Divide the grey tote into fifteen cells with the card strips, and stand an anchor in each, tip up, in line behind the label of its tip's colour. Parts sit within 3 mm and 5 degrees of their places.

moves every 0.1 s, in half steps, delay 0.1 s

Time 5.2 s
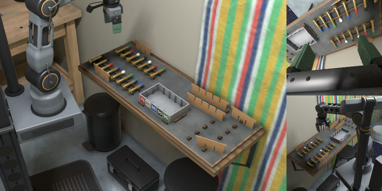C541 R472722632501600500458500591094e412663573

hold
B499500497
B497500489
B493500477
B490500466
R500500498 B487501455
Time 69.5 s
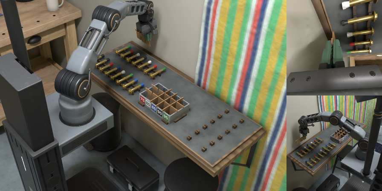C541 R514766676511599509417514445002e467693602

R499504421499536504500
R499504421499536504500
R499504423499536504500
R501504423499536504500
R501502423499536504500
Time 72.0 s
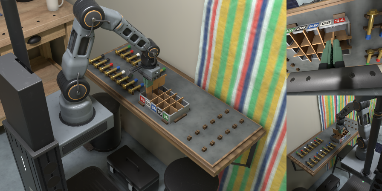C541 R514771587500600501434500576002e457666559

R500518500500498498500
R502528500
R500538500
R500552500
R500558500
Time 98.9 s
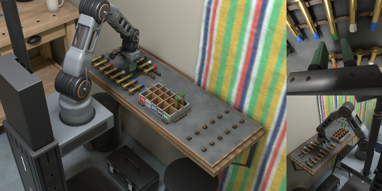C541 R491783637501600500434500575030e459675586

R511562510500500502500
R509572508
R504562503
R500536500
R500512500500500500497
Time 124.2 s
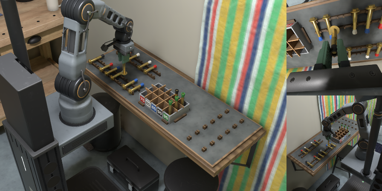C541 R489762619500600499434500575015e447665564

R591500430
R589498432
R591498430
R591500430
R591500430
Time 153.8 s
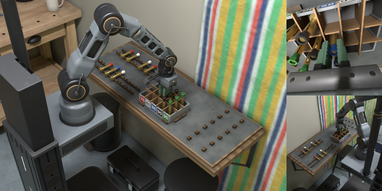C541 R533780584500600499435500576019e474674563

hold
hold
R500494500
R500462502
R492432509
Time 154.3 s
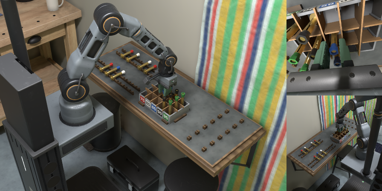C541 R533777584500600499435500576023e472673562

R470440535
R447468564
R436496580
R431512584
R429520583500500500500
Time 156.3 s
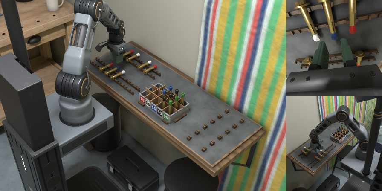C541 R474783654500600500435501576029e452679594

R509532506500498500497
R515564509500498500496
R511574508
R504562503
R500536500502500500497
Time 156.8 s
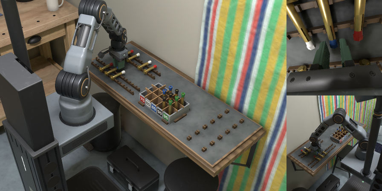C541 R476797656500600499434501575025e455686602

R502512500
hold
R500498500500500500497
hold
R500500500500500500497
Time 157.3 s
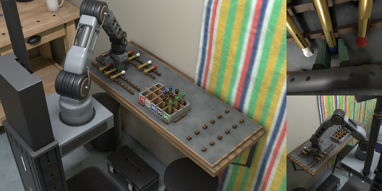C541 R476799656500600500434500575019e456687603

hold
R500500500500500500497
hold
R500496500
R498482498500500500496
R493462493500500500509
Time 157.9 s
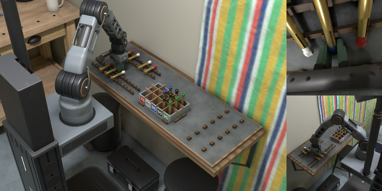C541 R476799656500600500434500575016e456687603

R479442482
R463432467
R449442455
R440458447
R444478450
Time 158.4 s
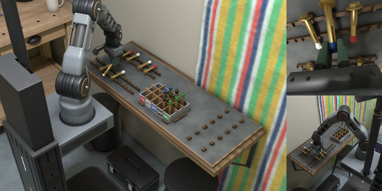C541 R468785649500600501434500575016e449676592

R451492455
R467502470
R484506485
R495504495
R498502498
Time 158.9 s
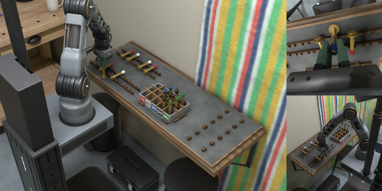C541 R457782639500600500434500575016e444671583

hold
hold
R502462502500500500504
R507424497
R526416476
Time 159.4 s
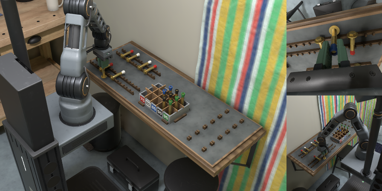C541 R457777639500600500434500575016e443668578

R552432456
R571460441
R580484432498500500500
R585496427
R588498425498500500500
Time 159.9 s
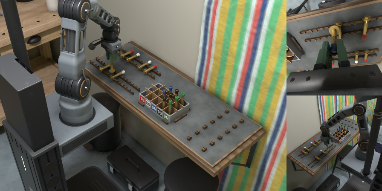C541 R474764625500600500434500575015e444664564

R588498425
R588498425498500500500
R586500425
R586500425498500500500
R588500425
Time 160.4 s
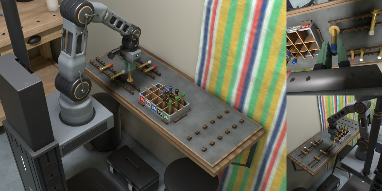C541 R495764607499600499434500575015e447664560

R588498425498500500500
R586498423
R582500423498500500500
R573502425
R560500435
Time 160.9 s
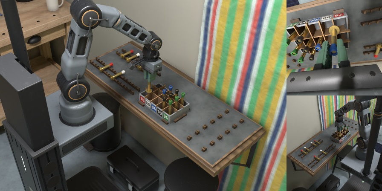C541 R519763584499600498434500575015e457666558

R535500461
R513500486
hold
hold
R502522500
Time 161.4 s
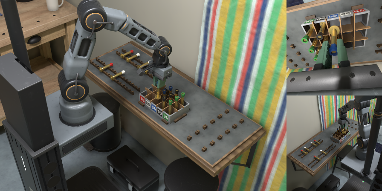C541 R525763577499600497434501575015e460666557

R502544502500500498500
R500562500
R498568500
R500556500
R500536500
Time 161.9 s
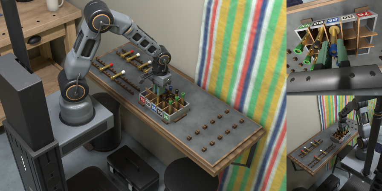C541 R526776577500600498434502575015e467669559

R498516500
hold
hold
R500500500500500500510
R500500500500500500508
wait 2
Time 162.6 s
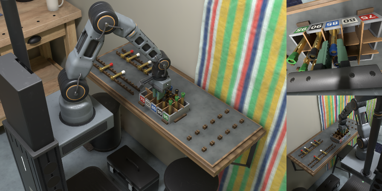C541 R526781577500600498434502575015e470671560

hold
hold
R500480502
R499444504
R498432526
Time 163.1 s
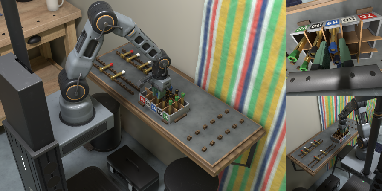C541 R526775578500600498434502575023e466669559

R493454564
R492482594
R491506604
R490516606502500500500
R488520608
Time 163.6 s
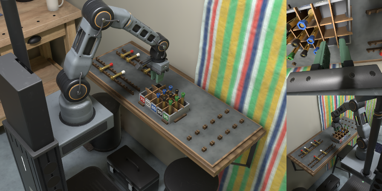C541 R523770601500600498434502575023e466671567

R488520608502500498504
R490520608
R490520606502500500506
R490520608
R490520608
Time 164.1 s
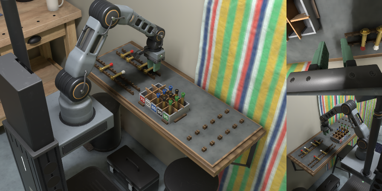C541 R520775630500600498434501575029e470679583

R488520606502500498500
R488522606
R490522606
R492524598502500500500
R491526588
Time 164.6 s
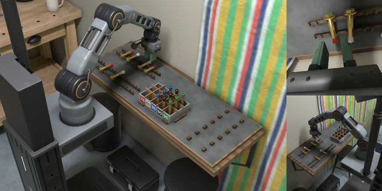C541 R518780656501600499434501575029e472689596

R494522562
R499512528
hold
R500500498
hold
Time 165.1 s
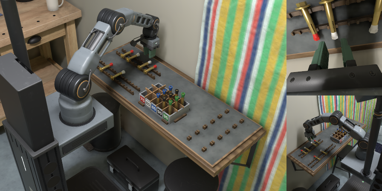C541 R516784667501600500434500575029e473699604

R504516503500500500497
R511546508500500500496
R512566510
R507568505
R502548500500500500497
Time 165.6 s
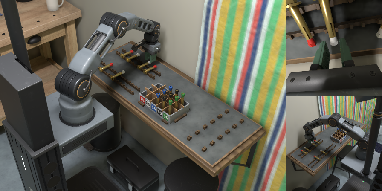C541 R518794669500600500434500575025e475705607

R500522500
hold
hold
R500500500502500500497
R500500500500500500496
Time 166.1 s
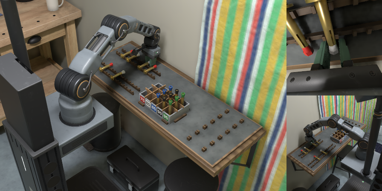C541 R518798669500600500434500575019e476709608

R500500500500500500500
R500500500500500500497
hold
R500498500500500500497
hold
hold
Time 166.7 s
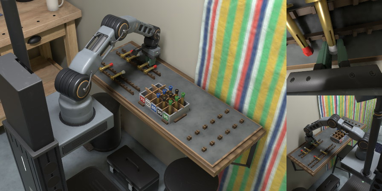C541 R518799669500600500434500575015e476709608

R500490498500500500496
R496474497500500500509
R488456488
R472440475
R458438462
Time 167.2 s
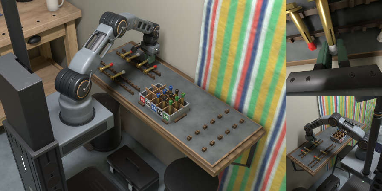C541 R516792667501600500434500575016e475704606

R445450454
R443470452
R447488455
R461500465
R477504478
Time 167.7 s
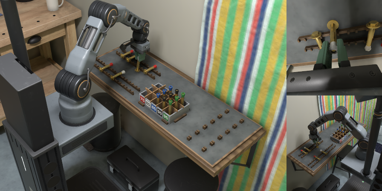C541 R503782655501600500434500575016e466686597

R489504490
hold
hold
hold
R502464500500500500504
R503428496
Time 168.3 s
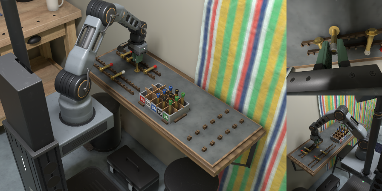C541 R500783653500600500434500575016e464684595

R515416474
R531430446
R545458424498500502500
R549482411
R550494405497500504500
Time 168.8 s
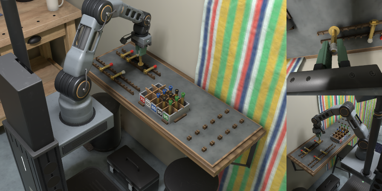C541 R508765640500600500434500575015e462674581

R553498403495500503500
R552498405
R552498405
R556498408498500502500
R562500411
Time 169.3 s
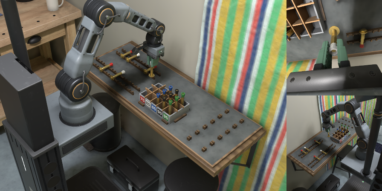C541 R522765614498600498434500575015e466672571

R562500423
R551498436
R531498463
hold
hold
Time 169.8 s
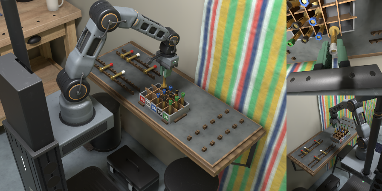C541 R534764598497600497434501575015e471673567

R500500502
R500504500
R500522502
R500544502500502498500
R502562502
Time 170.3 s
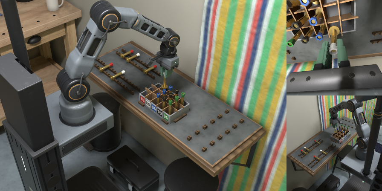C541 R534768598498600497434501575015e472674568

R500566500
R498556500
R500536500
R500514500
hold
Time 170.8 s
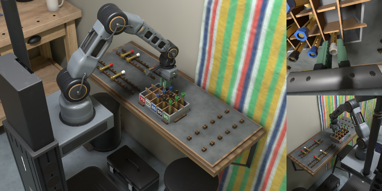C541 R534782599498600497435501576016e478678571

R500502500
hold
R500500500
hold
hold
hold
R500500500500500500510
R500500500500500500508
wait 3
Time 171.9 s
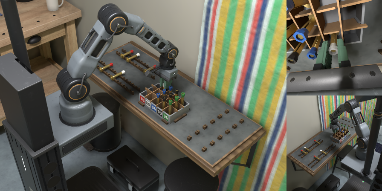C541 R534782599498600497435501576021e478678571

hold
R500498500
R500470502
R499434508
R486436536
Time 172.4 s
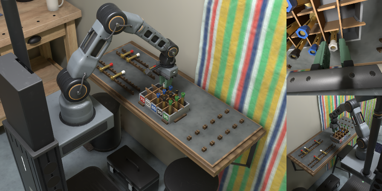C541 R534775599498600497435501576023e474676569

R472464572
R463492597500500500500
R460508603
R461516601502500498500
R460518603502500498504
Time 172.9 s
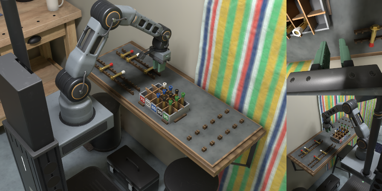C541 R525772623499600497435502576023e471677579

R460518603
R458518603502500500505
R461518601
R461518601502500498500
R460518603
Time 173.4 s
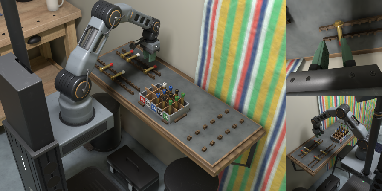C541 R515776649500600498435501576028e470684591

R460518603502500498500
R461518601
R461520601
R464522593502500500500
R470526580
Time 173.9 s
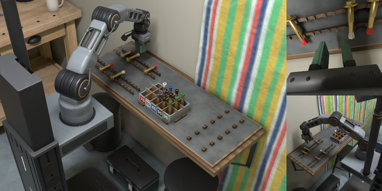C541 R503781679500600499435501576028e467701609

R482518550
hold
hold
hold
R507532507502498500497
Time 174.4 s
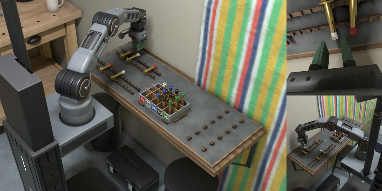C541 R500784685500600500435501576028e466707613

R514562511502498500496
R513572506500500500500
R506562503
R500534500500500500497
R500512500
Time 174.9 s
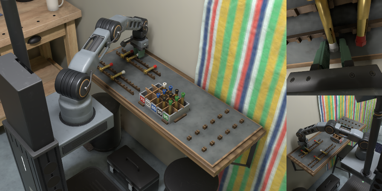C541 R503798687500600500434500575021e468717616

hold
R500498500500500500497
R500498500
R500500500500500500497
R500500500
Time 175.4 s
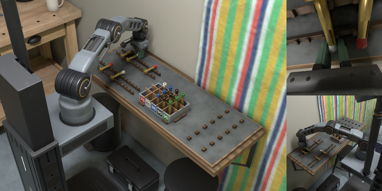C541 R503799687500600500434500575016e468718617

R500500500500500500497
hold
R500496500
R498482498500500500496
R493466493500500500509
R479448482
R465436470
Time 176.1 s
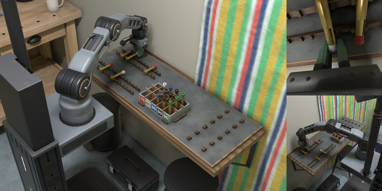C541 R501794686500600500434500575015e468715616

R450442457500500500500
R444460450
R445480452
R454494460
R470502473
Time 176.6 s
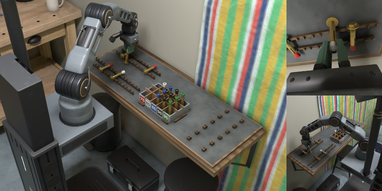C541 R488783674500600500434500575016e460693607

R484504485
R493504495
hold
hold
R502464500500500500504
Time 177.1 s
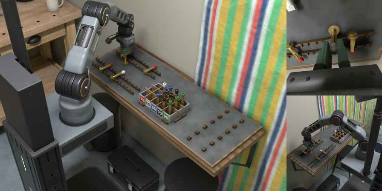C541 R485783671500600500434500575016e458690604

R505426495
R515416470
R528432442
R540458419
R544482406
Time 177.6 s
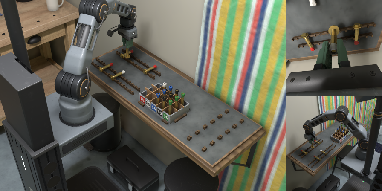C541 R490766660500600500434500575015e457679592

R547496402
R547498400
R547496400
R547496400
R547498400498500502500
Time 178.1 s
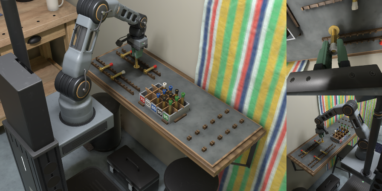C541 R503765633500600500434500575015e458671577

R547498400
R549498401
R549498401
R555498404
R558498408
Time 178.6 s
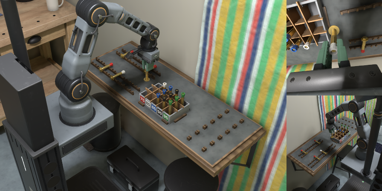C541 R516765606499600500434500575015e459668566

R558500421
R553500436
R535500463
hold
hold
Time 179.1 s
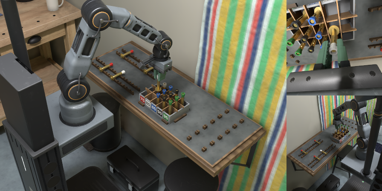C541 R527765592499600499434500575015e463668562

hold
R502522500
R502546500
R500562500
R500568500500500498500
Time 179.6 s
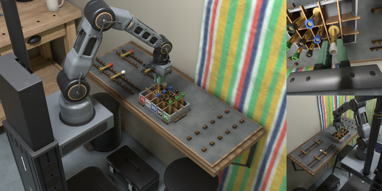C541 R527773592499600499434500575015e468671564

R500556500
R500536500
R498514500
hold
hold
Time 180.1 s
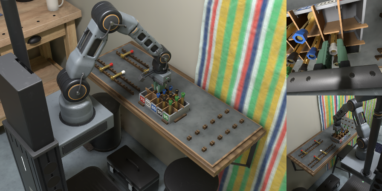C541 R527782592501600499434501575015e472673566

hold
R500502500500500500510
R500502500500500500508
hold
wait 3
R500480500
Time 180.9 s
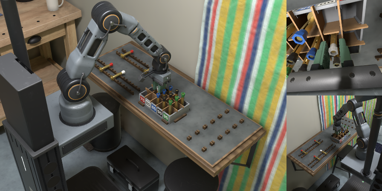C541 R527782592501600499434501575023e472674567

R500448502
R487436516
R465450541
R449478560
R441502571
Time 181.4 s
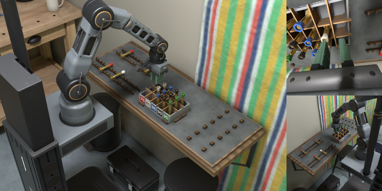C541 R520770600501600499434501575023e463669566

R437516573500500500503
R435520572
R437520573502500500505
R437520575
R437522575
